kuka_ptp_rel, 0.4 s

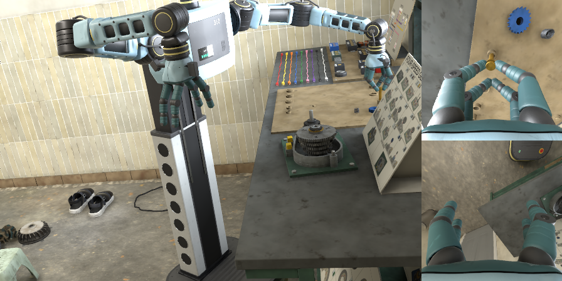R joints 7 108 2 106 -70 94 106, 388 -438 315, 0 0 -100, 0 100 0, 112, tips 19 -66 131, 19 66 131, -19 66 131, -19 -66 131. L joints 64 70 -77 70 -94 76 -136, 476 516 75, 0 0 -100, -71 -70 0, 10, tips 19 11 130, 19 -15 131, -19 -5 130, -19 6 130. Torso joints 778. Base. Camera 1171 -1222 677, -63 68 -37, 77 62 -16

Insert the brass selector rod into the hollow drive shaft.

R: PTP_REL {A1 -0.05, A2 0.00, A3 0.02, A4 -0.05, A5 0.00, A6 -0.01, A7 -0.04}
L: PTP_REL {A1 4.64, A2 3.05, A3 2.61, A4 11.97, A5 -0.95, A6 7.96, A7 8.27}
L: GRIP(0.0)
